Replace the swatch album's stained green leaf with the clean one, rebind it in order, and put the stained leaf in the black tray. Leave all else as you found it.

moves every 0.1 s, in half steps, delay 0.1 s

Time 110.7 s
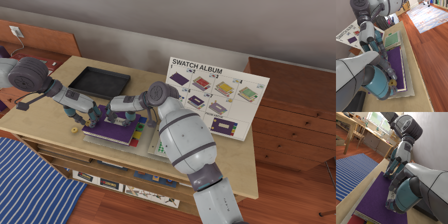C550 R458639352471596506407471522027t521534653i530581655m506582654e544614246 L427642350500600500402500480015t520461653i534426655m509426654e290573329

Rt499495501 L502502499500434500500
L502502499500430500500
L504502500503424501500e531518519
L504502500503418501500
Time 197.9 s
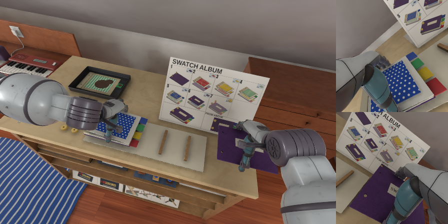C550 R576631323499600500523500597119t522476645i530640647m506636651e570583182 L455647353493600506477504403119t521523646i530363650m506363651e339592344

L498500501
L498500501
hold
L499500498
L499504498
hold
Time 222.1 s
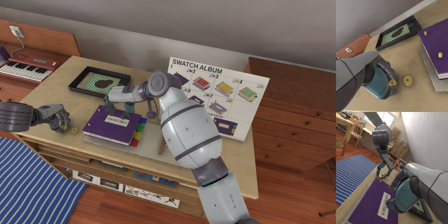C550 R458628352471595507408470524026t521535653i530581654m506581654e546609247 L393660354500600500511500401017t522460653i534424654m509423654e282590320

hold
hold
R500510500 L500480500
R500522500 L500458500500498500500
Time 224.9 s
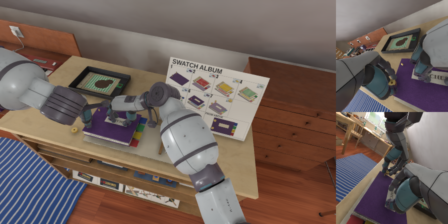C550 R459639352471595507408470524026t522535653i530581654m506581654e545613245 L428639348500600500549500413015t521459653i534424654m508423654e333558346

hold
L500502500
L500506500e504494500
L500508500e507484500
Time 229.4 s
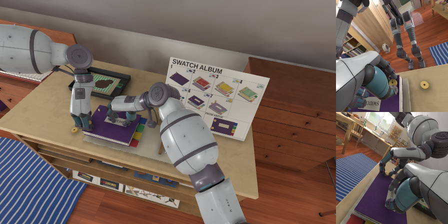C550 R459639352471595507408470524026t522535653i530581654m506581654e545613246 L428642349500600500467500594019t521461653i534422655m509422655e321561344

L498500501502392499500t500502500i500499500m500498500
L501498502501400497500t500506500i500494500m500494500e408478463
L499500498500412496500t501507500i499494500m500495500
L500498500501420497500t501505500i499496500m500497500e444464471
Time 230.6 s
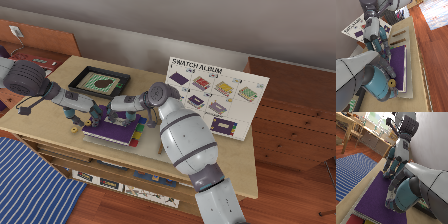C550 R458639352471595507408470524026t522534653i530581654m506581654e545613245 L427641349499600499406499467030t521467653i534417655m509417655e295550332

L503502501502448499500
L503500501502438499500e515526509
L503500501503428501500
L501498502503420501500e545516526
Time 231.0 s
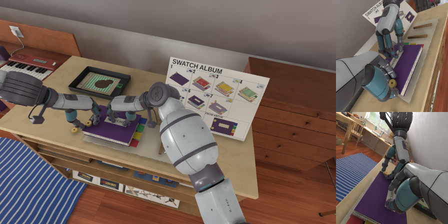C550 R459639352471596507407470524026t521535653i530581654m506581654e545613246 L427642349500600499431499428030t521467653i534417655m509417655e297555334

L503498501503410501500
L503500501504400502500e599514545
L503500501504394502500e618510546
L504498500502392503500t500497500i500503500m500503500
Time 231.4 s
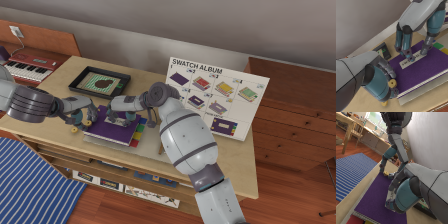C550 R459639352471596507407470524026t522535653i530581654m506581654e545613246 L427641349502600499497499400030t521467653i534417655m509417655e315558342

L503500498502392503500t500494500i500506500m500507500e618524535
L503500501503406505500i500506500m500506500e603508525
L503498501501446506500t500495500i500505500m500506500
Lt500500499i500505500m500505500
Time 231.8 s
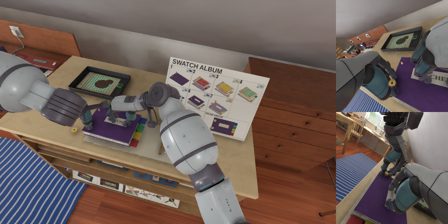C550 R459639352471596507408470524026t522535653i530581654m506581654e545613246 L428642348501600500557499418020t521462654i534423655m509423655e334562347

Lt501496499i500502499m500502499
Lt501491497i499504498m499504497
Rt499495500 Lt502485497i499505498m499505497
L501500502t502486496
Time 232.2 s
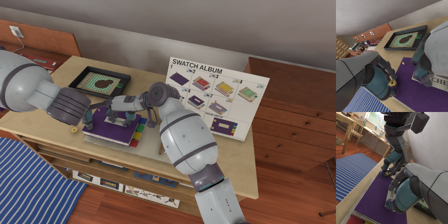C550 R459639352471596507407470524026t522535653i530581654m506581654e545613246 L428642348500600500558500418017t521461653i534424654m509425654e335562347

Li499506498
Lm500505498
Rt500495501 L499500503500532500500e475484494
L499500503500576500500
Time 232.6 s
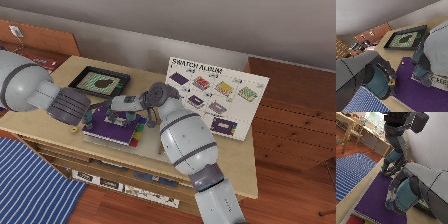C550 R459639352471595507408470524026t521535652i530581654m506581654e545613245 L428642349499600500549500413016t522460653i534424654m509425654e333561346

Rt500495502 L498500501499600498500e400470475
L497500499499608498500e382474465
L500500500499608498500t499489497e378480459
L500500500498606497500
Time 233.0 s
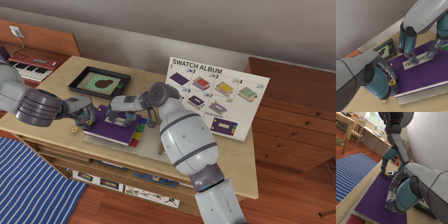C550 R458639352471595507408470524027t521534654i530581654m506581654e545613246 L428642349498600500474500403015t523460653i534424654m509425654e312555340

Rt500497501 L500500500498598497500e404492456
L500500500498586497500
L500500500496576498500e454478475
L502500499496566498500
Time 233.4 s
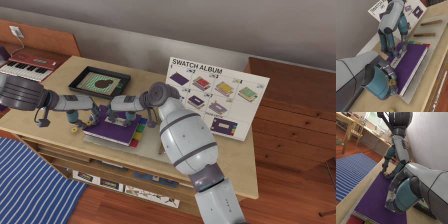C550 R459639352471596507407471524026t521534654i530581654m506581654e545613246 L427642349498600501420499441015t522460653i534424654m509425654e297551333

Re498506497 L503500501498556497500e492468491
L501500502498548497500e507456496
L501500502497546499500
Rt500497500 L501500502498546501500
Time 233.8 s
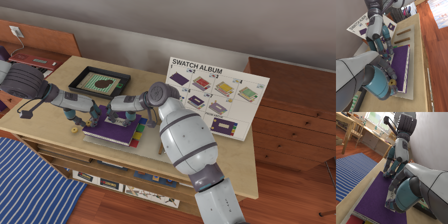C550 R459639352471596507407471524026t521535654i530581654m506581654e545614246 L427642349500600501403500476015t522460653i534424654m509425654e297544332

L502500503497546499500e500522504
L501500502497548499500e495556508
L501500502498550501500e495572508
L503500501500548500500
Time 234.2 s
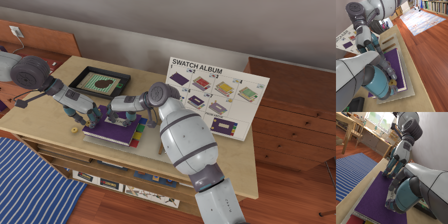C550 R459639352471596507407471524027t521534653i530581654m506581654e545613246 L428641349500600501401500512015t522460653i534424654m509425654e297553333

L502500499498554501500
L502500499498566501500t498488497
L503500501498574501500
L501500502498586501500e570528532
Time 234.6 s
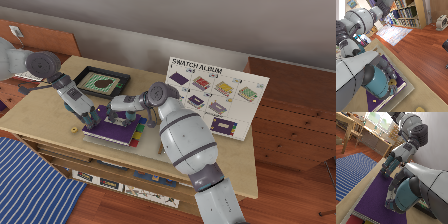C550 R459639352471596507407471524027t521534653i530581654m506581654e545613246 L428642349501600501417500556015t522460653i534424654m509425654e303562337

L501500502499600503500
L503498501499608503500e603512537
L503498501499608506500t499490497
L503498501499576506500t499495499i499502500m500502500e583496524
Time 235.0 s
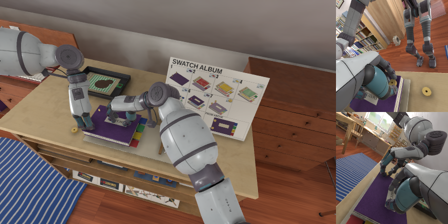C550 R459639352471596507407471524027t522534653i530581654m506581654e545613245 L428641349502600500480500598015t521460653i534424654m509425654e323565344

Lt500501500i500499500m500499500
Rt499497501 L498498501500472504500
L498500501502422503500t500501500e432498481
L496502500501398502500i500500499m500499500
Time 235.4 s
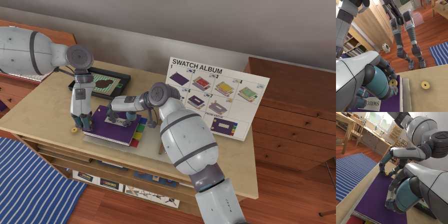C550 R459639352471596507407470524026t521535653i530581654m506581654e545613246 L428642349500600500466500594019t521462653i534422654m509424654e321564344

L496500500500392500500t500501500i500499500m500498500e397488463
L497502499501400497500t501505500i500494500m500493500
L497500499501414497500e421476464
L497502499501422497500i499495500m500496500
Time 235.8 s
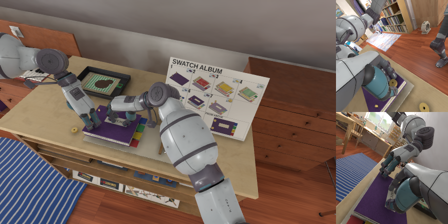C550 R459639352471596507407471524026t521534653i530581654m506581654e545613245 L428641349499600500412499547028t521466653i534418654m509418654e302560337

L498502501501432497500t500501500i499499500e454466475
L497502499501440497500
L498500501502444499500
L499504498502446499500
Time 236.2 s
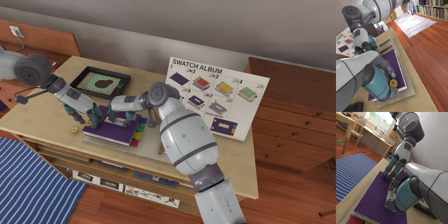C550 R459639352471596507408470524026t521535653i530581654m506581654e545613245 L428641349499600499400499501030t521467653i533417654m509417654e296553333

Re500504500 L500502500502448499500e486498492
L500502500502448499500
Rt500497500 L500502500502446499500
L500500500503446501500
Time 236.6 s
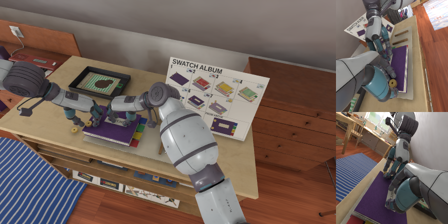C550 R459639352471596507407471524026t521535653i530581654m506581654e545613245 L428642349500600499407500462030t521467653i533417654m509417654e294554332

L501500502503440501500e510518508
L501502502503430501500
L501500502503424501500e538516523
Rt501498501 L501500502503414501500
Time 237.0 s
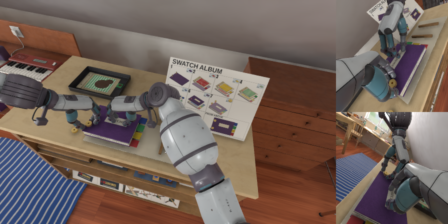C550 R459639352471596507407471524026t521535653i530581654m506581654e545613246 L428641349500600499437499422030t521467653i533417654m509417654e298558334

L501502502503402501500e588514542
L502500503504396502500
L501500502502394503500t500498500i500499500m500501500e621520543
L501500502502392503500t500495500i500503500m500504500
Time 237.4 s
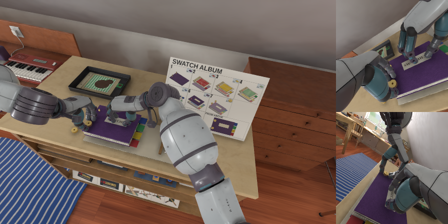C550 R459639352471596507407471524026t521535653i530581654m506581654e545613246 L428642349502600499508498400030t521467653i533417654m509417654e318563343

L503498501503394505500t500494500i500506500m500508500e618520530
L502500499501428506500t500499500i500510500m500505500e587504519
Rt500497501 L502498503501470506500i500509500m500505500
L499500503t500502500i500504500m501500500
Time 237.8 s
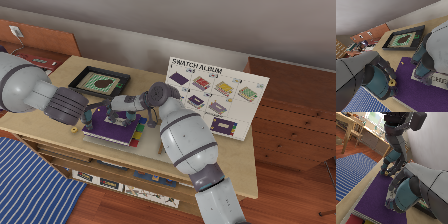C550 R459639352471596507407470524025t522536653i530581654m506581654e545613246 L428642349501600500558499418020t521464654i533425654m509423655e334565346

Lt500497499i500499500m500501500
Lt501492498i500500499m500502499
Lt501490498i500502499m499503498
Lt500494499m500502499
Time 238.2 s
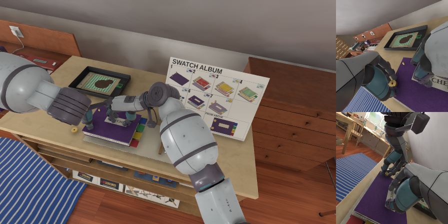C550 R459639352471596507407470524026t521535653i530581654m506581654e545613246 L428642349500600500558500418018t522463653i534425654m509424654e335565347

Lt500494499m500503499
L499500503500518500500t500492498i499503499
Rt500496500 L499500503500558500500e447474491
L499502503499592498500t501490498i499504499m500504499
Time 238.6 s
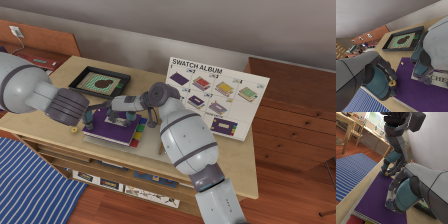C550 R459639352471596507408470524025t522536653i530581654m506581654e545613246 L428642349499600500541500409017t521462653i533426654m509425654e330563346

L498500501499608498500t501489497i499505499m500505498e388470468
Rt500496501 L497500502499610498500t501488497
L498502501499606498500t501487497m499505498e383484455
L498502501498600497500
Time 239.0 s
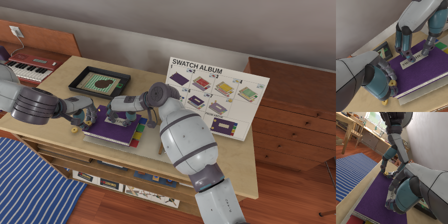C550 R459639352471596507408470524026t521535653i530581654m506581654e545613246 L428642349498600500462499407016t522462653i533426654m509425654e307558339

L498500501498590497500t500488497e421486460
L498502504498580497500
L499502503498572497500e466478479
Rt500497501 L498502501498560497500e484464489
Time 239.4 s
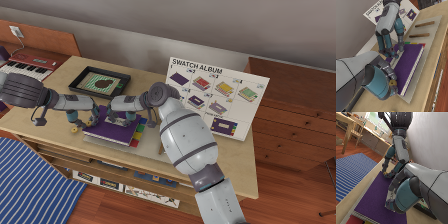C550 R459639352471595507408470524026t521535653i530581654m506581654e545613245 L428641349498600501415499447016t522461653i533425654m508425654e296553333

L499502503496552498500
L499500503496550498500
L499502503497550499500
L499502503497548499500
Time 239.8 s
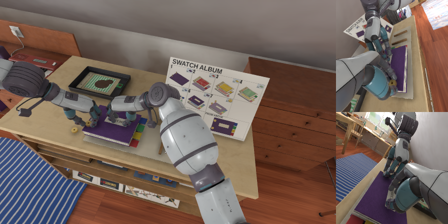C550 R459639352471596507407470524026t521535653i530581654m506581654e545613245 L428641349500600501401500483016t521461653i533425654m508425654e296548332

L501500502497548499500i499507498e506528506
L501500502498550501500e503556508
L501502502498550501500e503568508
L501500502497556499500
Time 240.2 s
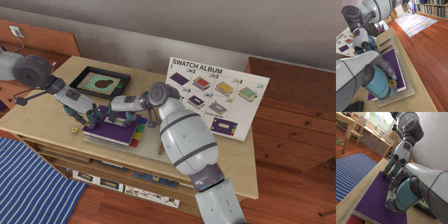C550 R459639352471596507407471524026t521535653i530581654m506581654e545613245 L427641349500600501402499520016t521461653i534425654m508425654e297558334

L501500502497566499500
Rt500496500 L503500501498572501500
L503500501498584501500
L503500501498598501500e590516538
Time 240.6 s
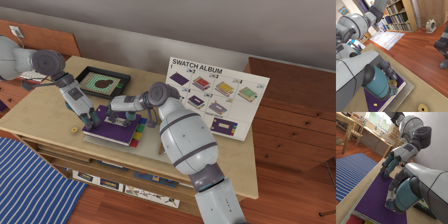C550 R459639352471596507407470524026t522535653i530581654m506581654e545613245 L427642349501600501427500568016t521461653i534426654m508425654e306566338

Rt500495501 L503500501499606503500
L503498501499608503500t500490497i499506498e609500536
L503498501499580503500t500495499i499503499m500502499
L503498501500534504500t501500500i500499500m500499500
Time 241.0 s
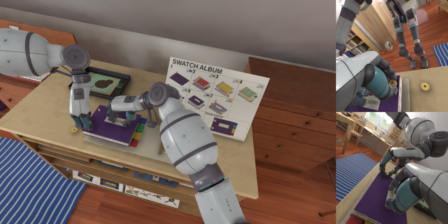C550 R459639352471596507408470524025t522535653i530581654m506581654e545613246 L428642349502600500490501600016t521461653i534425654m508425654e325567345

L501500502500478504500t500501500
L500500500501428502500m500499500e437496483
L500500500500400500500t499501500i500499500m500499500
L498500501500392500500t500501500m500498500e397488463
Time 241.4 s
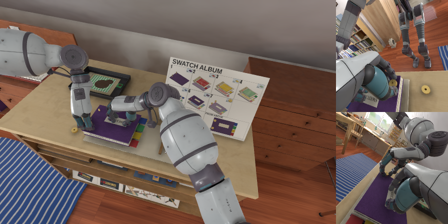C550 R459639352471595507408470524026t522535653i530581654m506581654e545613246 L428642349499600500450499587019t521463653i534423655m508424654e315567342

Rt499495501 L500500500501400497500t500505500i499494500m500494500
L502500499501412497500t500506499i499493499m500494500e422478466
L499502498501420497500t500503500i500494500
L500500500501430497500i500498500m501498500e448470473
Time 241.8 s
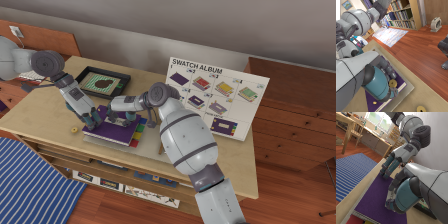C550 R459639352471595507408470524026t521535653i530581654m506581654e545614246 L428642349498600500406498535031t521468653i533417654m508418654e300562335

L500500500502440496500
L500500500501444497500i500501500
L499502498501446497500
L499500498502446499500
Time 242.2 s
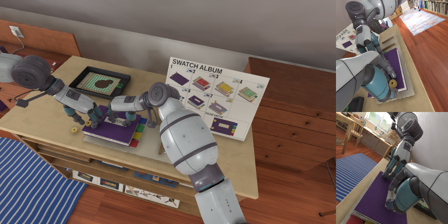C550 R459639352471595507408470524026t521535653i530581654m506581654e545613245 L427642349499600500400499492030t521468653i533417655m509417654e294557332

L501502497502444499500
L502502499502442499500
L501500502502442499500
L501500502502436499500
